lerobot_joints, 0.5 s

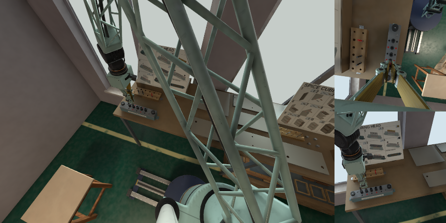R joints -57 41 106 0 33 146, 445 633 146, 0 0 -100, -100 -1 0, 6. Torso joints 225. Base. Camera 46 233 781, 51 18 -84, 33 -94 0
{"j1.pos": -56.7, "j2.pos": 41.1, "j3.pos": 105.6, "j4.pos": 0.1, "j5.pos": 33.3, "j6.pos": 145.9, "grip.pos": 4, "t1.pos": 225.1, "forward.pos": 0.0, "left.pos": 0.0, "turn_left.pos": 0.0}

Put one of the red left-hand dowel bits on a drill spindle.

{"j1.pos": -56.8, "j2.pos": 42.6, "j3.pos": 105.8, "j4.pos": 0.0, "j5.pos": 31.5, "j6.pos": 146.0, "grip.pos": 0, "t1.pos": 225.1, "forward.pos": 0.0, "left.pos": 0.0, "turn_left.pos": 0.0}
